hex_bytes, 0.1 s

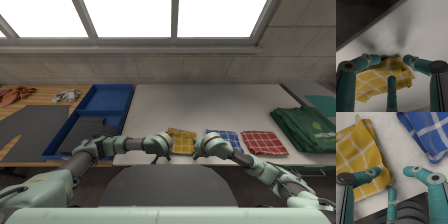R 175 646 267, -3 96 29, 43 28 -86, 48, tips 0 -32 146, 28 16 146, -27 16 146. L -21 646 267, 3 96 29, -100 2 4, 48, tips 0 32 146, 28 -16 146, -28 -16 147. Base. Head 0 49. Camera 1502, 0 75 66, 100 0 0

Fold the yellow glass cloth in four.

81E7D5761800800800A9F8008008008008008008008008007DD82B75D800800800AA0800800800800800800800800800800800800800800
